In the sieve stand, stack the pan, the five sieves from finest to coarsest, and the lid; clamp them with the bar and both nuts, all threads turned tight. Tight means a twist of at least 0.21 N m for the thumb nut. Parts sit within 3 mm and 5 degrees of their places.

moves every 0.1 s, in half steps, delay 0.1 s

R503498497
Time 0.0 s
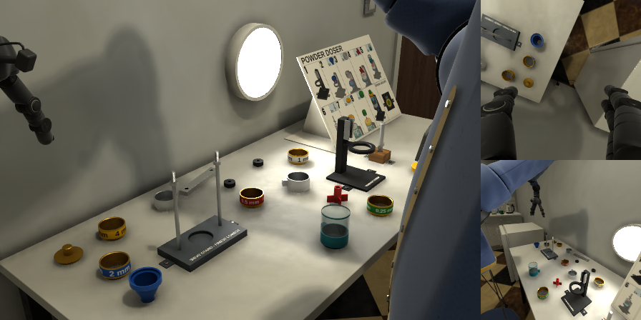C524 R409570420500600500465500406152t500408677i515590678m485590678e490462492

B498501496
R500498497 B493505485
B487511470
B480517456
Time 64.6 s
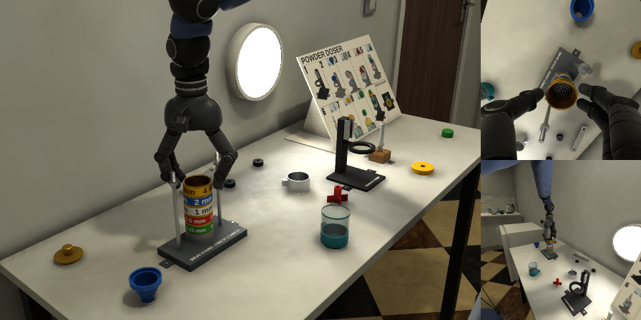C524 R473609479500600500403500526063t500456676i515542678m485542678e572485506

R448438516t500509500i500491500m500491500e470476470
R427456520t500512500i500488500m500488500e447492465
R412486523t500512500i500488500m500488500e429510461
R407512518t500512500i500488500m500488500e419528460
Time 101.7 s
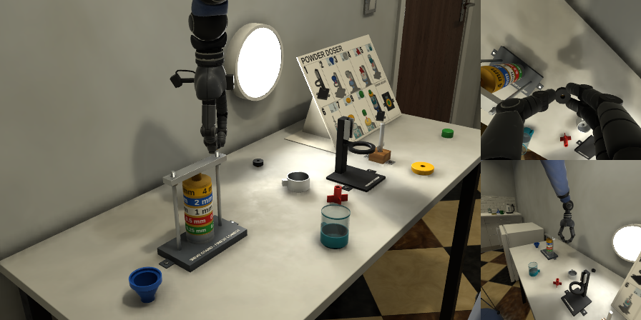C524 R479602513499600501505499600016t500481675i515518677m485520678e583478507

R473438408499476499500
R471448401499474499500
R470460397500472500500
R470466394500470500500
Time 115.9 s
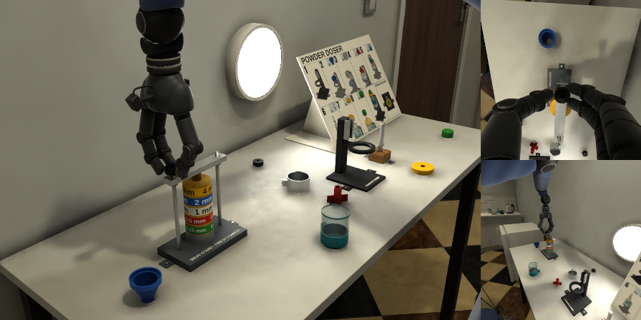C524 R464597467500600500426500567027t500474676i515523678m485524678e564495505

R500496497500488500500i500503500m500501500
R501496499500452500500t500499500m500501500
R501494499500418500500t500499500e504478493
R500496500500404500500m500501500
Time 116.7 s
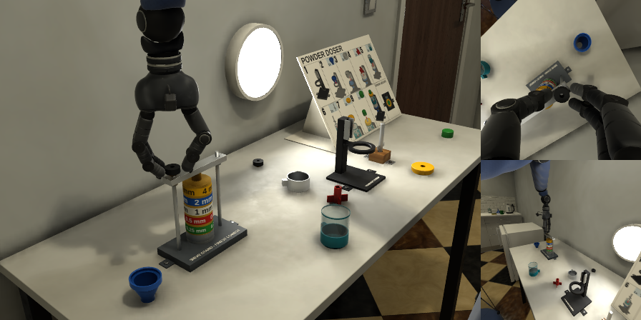C524 R464597468500600500405500468030t500473676i515526678m485526678e565487502

R499496499500404500500
R499498499500404500500e498474484
R499498499500404500500
R497496497500402500500
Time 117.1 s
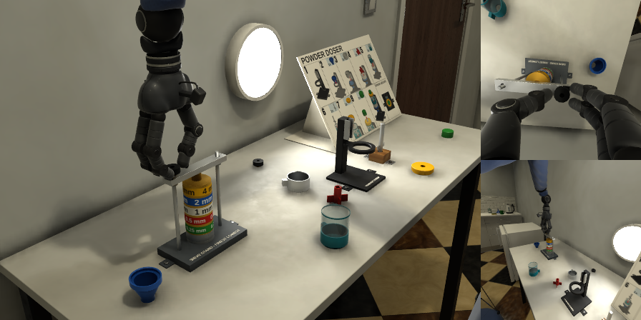C524 R463597468500600499451500413030t500473676i515526678m485526678e564481498

R497496497500402500500e496472479
R499498499500400500500
R499498496500400500500e494468475
R499498496500400500500
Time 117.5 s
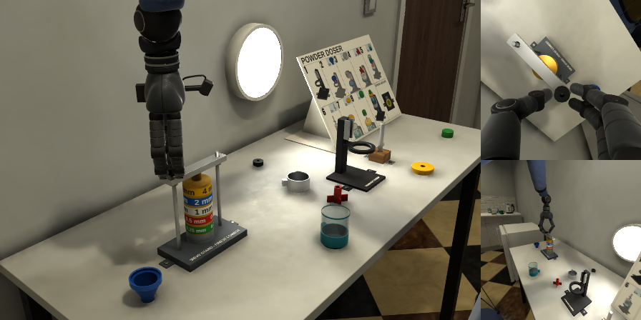C524 R463597468501600499523499403030t500473676i515526678m485526678e564474493

R499496496500398500500
R499498496500398500500e494468472
R499496496499398501500
R500496494500398500500e494468469
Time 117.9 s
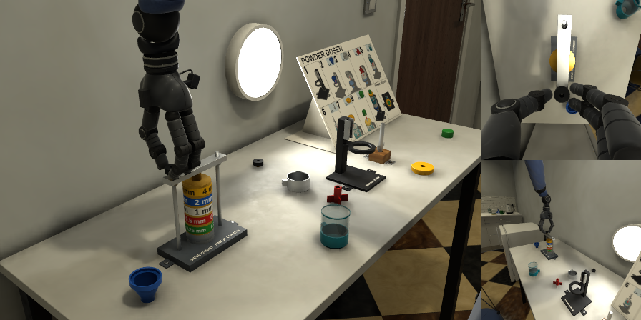C524 R463597468501600500584499446030t500473676i515526678m485526678e563466486

R500498494500396500500
R500498494500396500500e491466463
R500496497500396503500
R501496496499394501500
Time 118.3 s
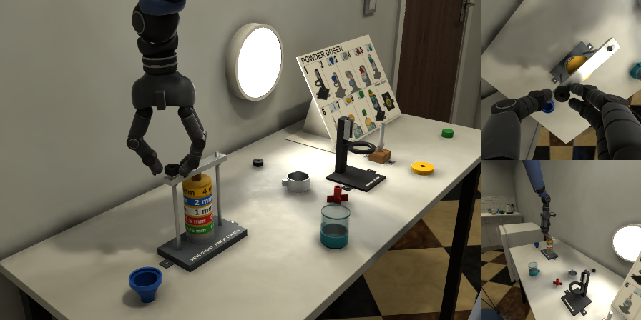C524 R463597468501600500598499521030t500473676i515526678m485526678e562458478

R503498494500394500500e488470458
R501498496500392500500
R501496496500394500500
R501496496500394500500
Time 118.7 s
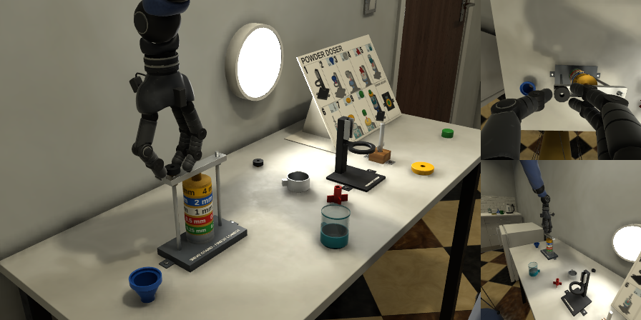C524 R463597467501600500553499585030t500473676i515526678m485526678e560451469

R503498497500394500500e487474453
R501498499499394501500
R501498499499396501500t500504500i500496500m500496500
R501498499500402500500
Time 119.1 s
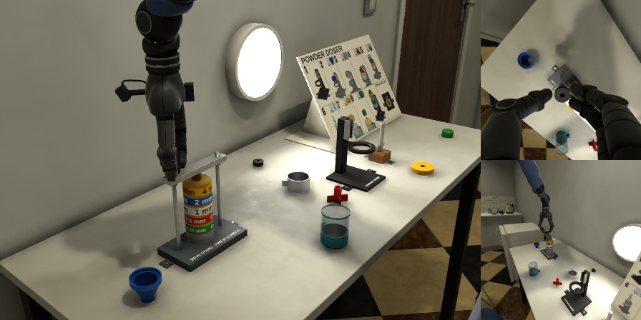C524 R464597467500600500477500597029t500474676i515525678m485525678e558445459

R501498499501408501500t500504500i500496500m500496500
R501496499500438500500t500504500i500496500m500496500
R501496496500476500500t500501500i500499500m500499500
R500498497t500507497i500494498m500495498
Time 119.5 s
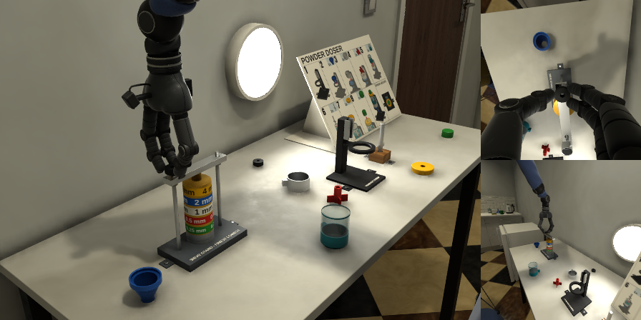C524 R464597467500600500436500577021t500478676i515521678m485521678e557442453

Rt500515494i500488496m500489496
R500498497500500500500t500519492i500485495m500486495
Ri500486495
R500496497500516500500t500519492i500485494m500486495
R499496496500558500500i500485495
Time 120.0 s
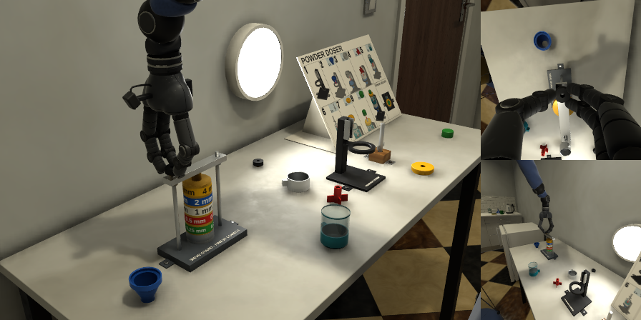C524 R464597467499600500437500578016t500480675i515519677m485519677e557442453

R497496497500592500500t500518493
R497496497500606500500t500519492
R497496497500608500500t500522490i500483493m500484494
R497498497501608499500e510552575
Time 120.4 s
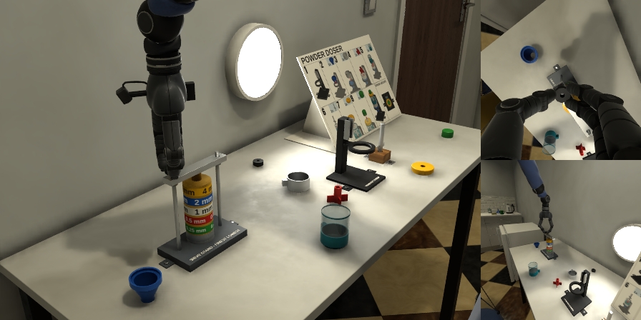C524 R464597467499600500499500600016t500480676i515519677m485518677e560448465

R499496499501606499500
R499496499500606500500t500521491i500483494
R499496499500608500500t500521491i500484494m500485495
R500496497500608500500t500520491m500486495
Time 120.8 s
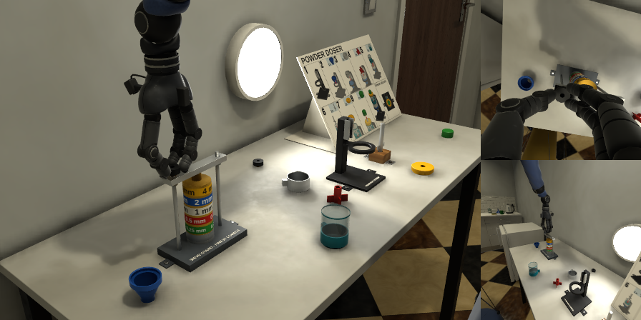C524 R463597467500600500571500570016t500480676i515519677m485518677e562457478

R500498497501606499500i500485494
R501498499501604499500t500519492m500487495e497536531
R501498499500604500500i500486495
R501496499500602500500
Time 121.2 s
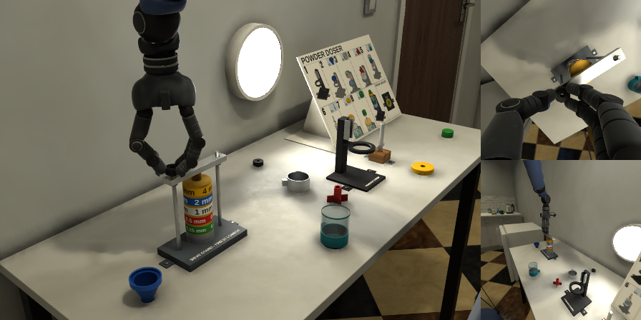C524 R463597468500600500600500499016t500480676i515519677m485518677e563465486

R501498499500602500500t500518492m500488495e499540530
R501498499501602499500t500518493i500487495m500488496
R503498497501600499500
R503498497500602500500e500538528
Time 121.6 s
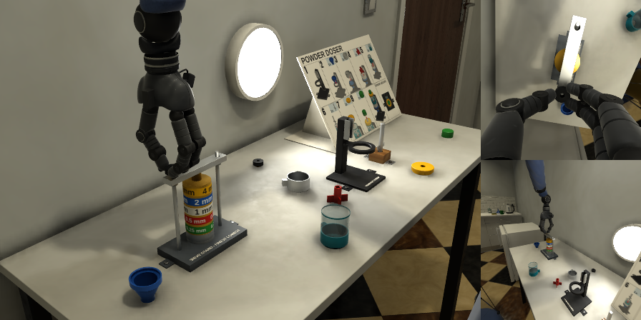C524 R463597468500600500571500430016t500480676i515519677m485518677e564473493

R503498497500598500500e500524517
R503498497500592500500t500517493m500489496e497518511
R503498497500586500500i500488496
R501498496500588500500t500516494
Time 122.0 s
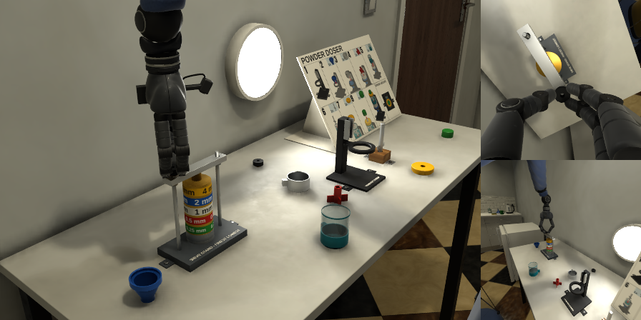C524 R463597469500600500508500400016t500480676i515519677m485518677e565478497

R501498496499592499500e497534517
R501498496499596499500
R503498494501598499500t500515494i500488496m500489496
R503498494501598499500t500514494m500490496e497532517
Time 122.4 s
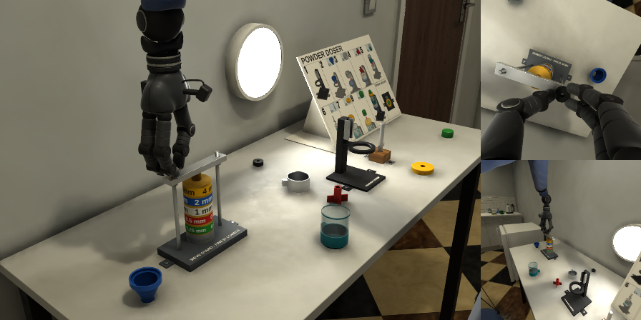C524 R464597469500600499442499418016t500480676i515519678m485519677e565485501

R501498496500598500500i500489496
R503498494500598500500e497530514
R501498496500598500500m500490497
R500498494500598500500
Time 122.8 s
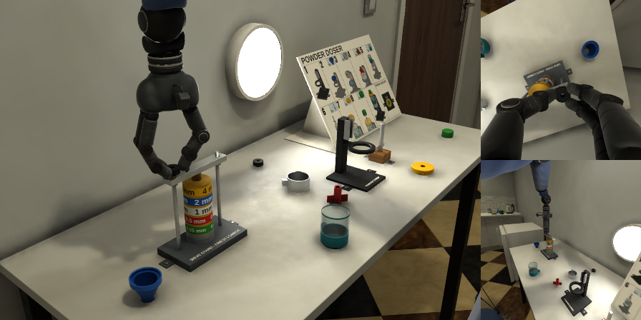C524 R464597468499600499402499478016t500480676i515519678m485519677e565491504

R500498494500598500500t500511496i500491497m500492497e494528509
R500498494501598499500t500504499i500497499m500497499
R500498494501598499500t500499500i500501500m500501500
R499498496500572500500t500498500i500502500m500502500e494520506
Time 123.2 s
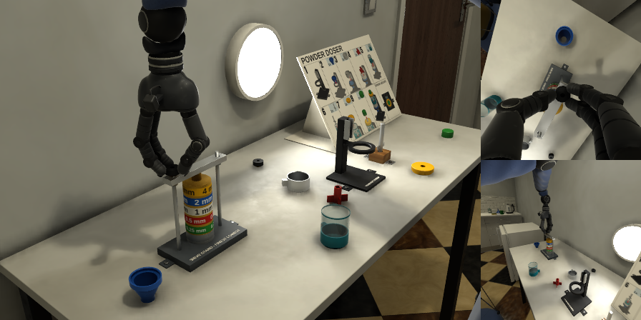C524 R464597468499600500413499549018t500480676i515520678m485520678e564496506

R500498497500534500500t500497500i500503500m500503500
Rt500496500i500504500m500504500
Ri500504500
hold
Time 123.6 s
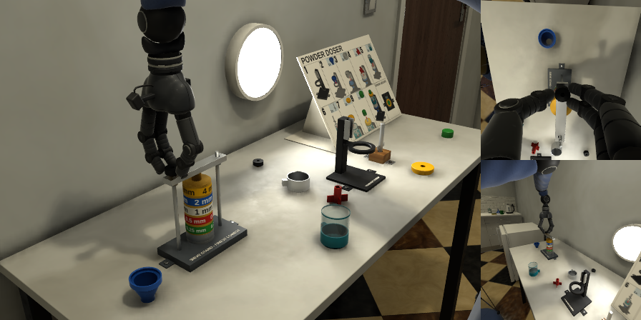C524 R464597468499600500427500569025t500476676i515524678m485523678e564497506

hold
R500498497500458500500t500499500m500501500
R499498499500418500500t500499500m500501500e501484493
R500498500500402500500t500499500
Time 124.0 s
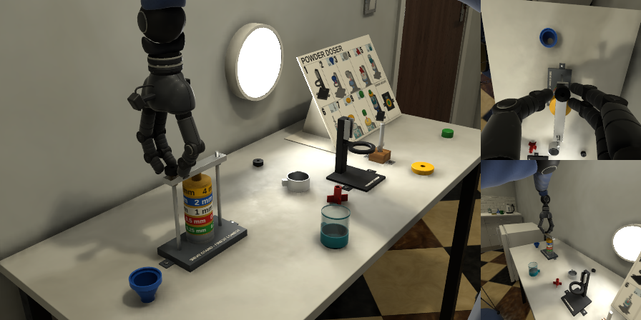C524 R464597468500600500414500552029t500474676i515526678m485525678e564495506

R501496499500402500500t500499500m500501500
R500498497500402500500e501476490
R499496499500402500500
R499496499500402500500
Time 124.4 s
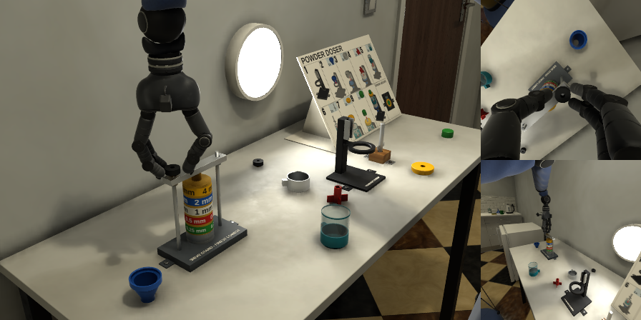C524 R464597468500600500402500481030t500473676i515526678m485525678e565489503

R500498500500402500500e499476487
R497498500500402500500
R497496497500402500500e497472483
R497498497500402500500
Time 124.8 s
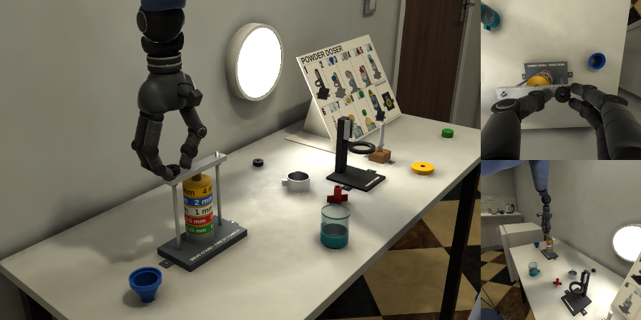C524 R464597468500600499440499420030t500473676i515526678m485526678e564483500

R497496497500402500500e496472482
R499498499500402500500
R497496497500404500500e496470479
R499498496500402500500
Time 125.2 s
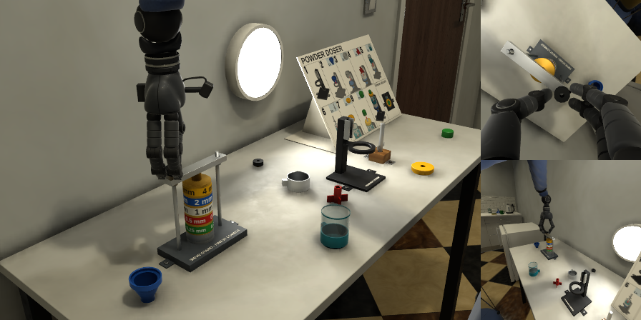C524 R463597469501600499509499400030t500473676i515526678m485526678e564476495

R499496496500400500500e496468473
R499498496500398500500
R499496496499398501500
R500498494499396501500e494468472
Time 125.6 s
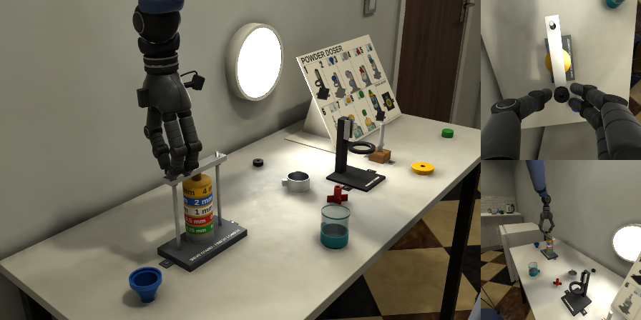C524 R463597468501600500574499433030t500473676i515526678m485526678e563469489

R500498494501398501500
R500496494501400501500
R500496494500398500500e493470468
R501498496500394500500
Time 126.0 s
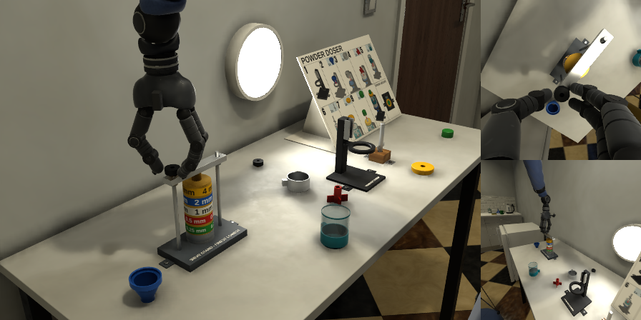C524 R463597468501600500600499504030t500473676i515526678m485526678e562461482

R501498496500394500500
R501496496500394500500e491468460
R501498496500394500500
R501496496500394500500
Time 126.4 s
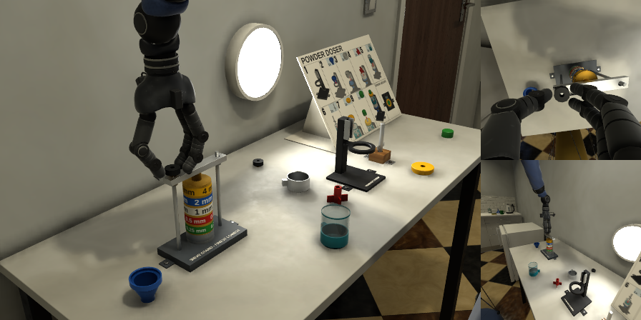C524 R463597467500600501567499574030t500473676i515526678m485526678e561453473

R503498497500394500500e491474458
R501496499499392501500
R501496499499394501500t500503500i500496500m500497500
R501498499500394500500t500505500i500495500m500495500e484476453
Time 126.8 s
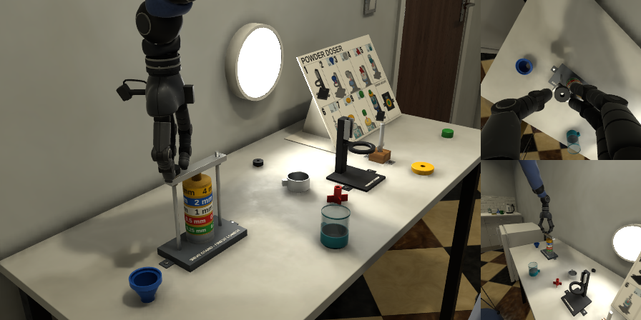C524 R464597467500600500493500600030t500473676i515526678m485526678e559447463

R501498499500396500500i500495500
R501498496500426500500t500504500i500495500m500495500
R500498497500468500500t500502499i500498499m500499499
Rt500512495i500490496m500492497
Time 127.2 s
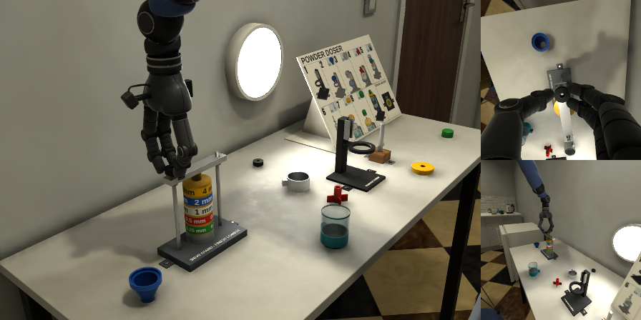C524 R464597467500600500435500576021t500477677i515522679m485521678e557443455

Rt500521491i500482493m500484494
Rt500526487i500479491m500481492
R500496497500532500500m500482493
R499496496500576500500t500526488i500480492m500482493
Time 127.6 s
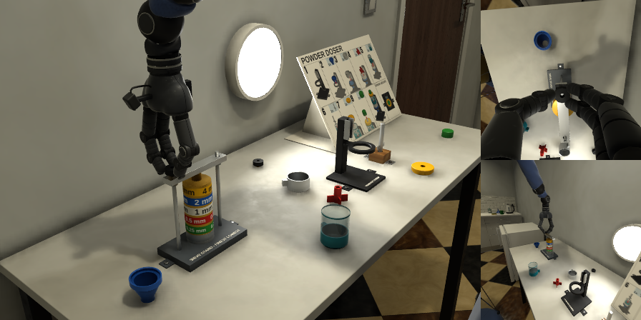C524 R464597467500600500437500578017t500480675i515519677m485518677e558444457

R499496496500600500500i500479492
R499496496500604500500m500481493e512544571
R497496497500602500500e516568597
R499496499500604500500
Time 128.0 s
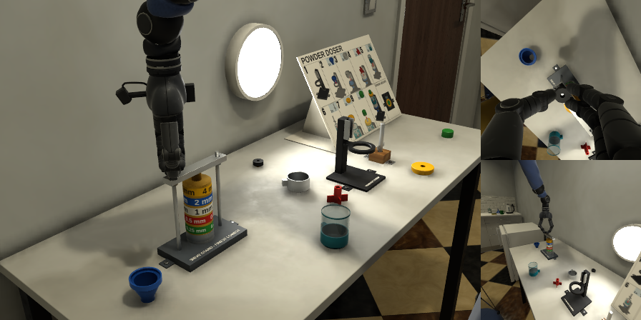C524 R463598467500600500505500600016t500480675i515519677m485519677e561453473

R499496499500604500500t500524489i500480492m500482493
R499496496501604499500
R500496497501602499500t500523490i500482493m500484494
R499496499500602500500
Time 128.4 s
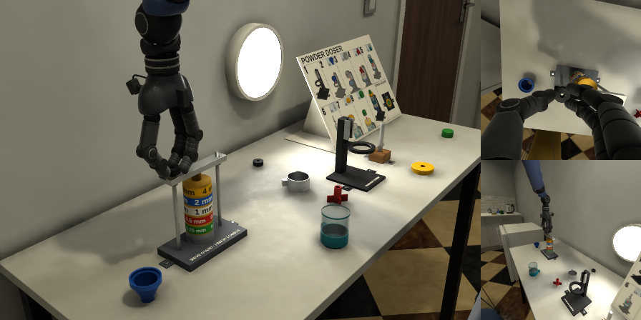C524 R463598467500600501574499568016t500480675i515519677m485518677e562462483

R500496497500602500500t500522490i500483493m500485494
R501496499500602500500t500521491
R501496499500602500500i500484494m500486495e497538528
R501496499500604500500t500521491
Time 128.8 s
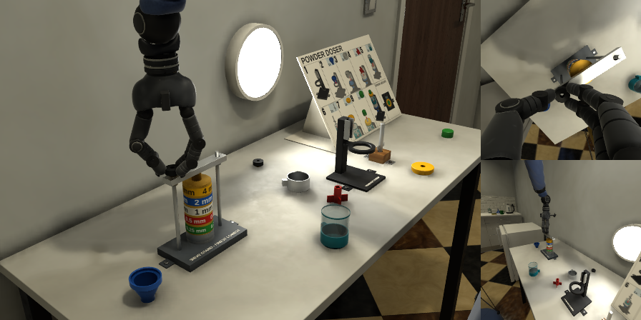C524 R463598468500600500600500498017t500479676i515519677m485518677e563470491

R501496499501600499500
R501496499501600499500e496536521
R501496499500596500500e499518510
R503496497500590500500t500520492i500485494m500487495
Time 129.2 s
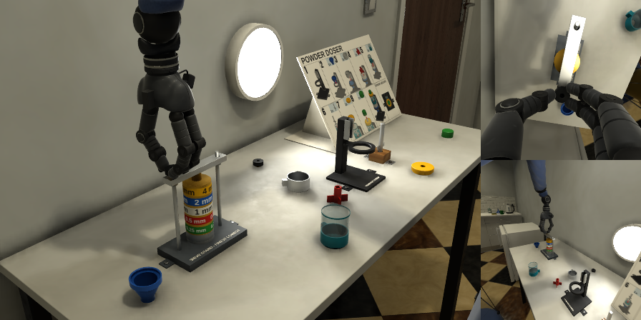C524 R463598468501600500571499430017t500479676i515519678m485518677e564476495

R503496497500586500500t500519492
R501496499500588500500e497530517
R503496497500594500500i500486495
R503494497501598499500
